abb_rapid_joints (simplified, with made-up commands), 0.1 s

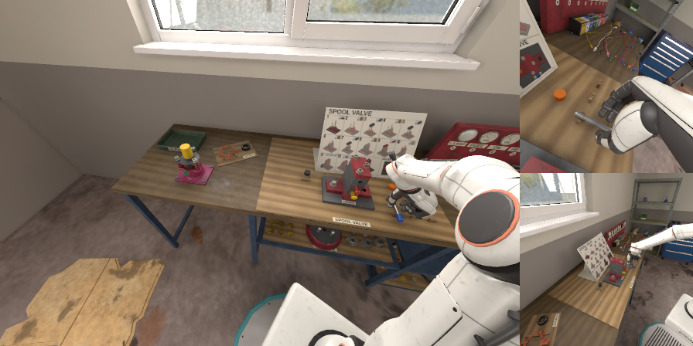R joints -6 20 108 -64 50 97, 679 -45 55, 15 7 -99, 41 -91 0, 28, tips 21 42 177, 34 91 178, 9 92 178, -14 57 94, -30 55 85. Torso joints 470. Base. Camera 7 203 687, 56 40 -73, 58 -82 0
MoveAbsJ [-5.5,20.0,107.6,-63.7,49.5,97.0], v10, fine, tool0;
g_MoveTo 27.7;
Set_thumb [21.1,42.2,176.7];
Set_index [34.0,90.9,178.0];
Set_middle [9.2,91.5,177.9];
Set_ring [-14.3,56.9,94.2];
Set_little [-30.4,55.4,84.6];
Set_torso [470.0];
Set_base [0.0,0.0,0.0];

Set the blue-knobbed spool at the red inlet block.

MoveAbsJ [-5.6,20.9,108.1,-64.8,48.4,99.2], v80, fine, tool0;
g_MoveTo 28.0;
Set_thumb [21.3,42.7,176.9];
Set_index [33.9,91.6,178.4];
Set_middle [9.0,91.1,178.1];
Set_ring [-14.4,56.9,93.3];
Set_little [-30.0,55.4,84.2];
Set_base [0.1,0.0,0.0];
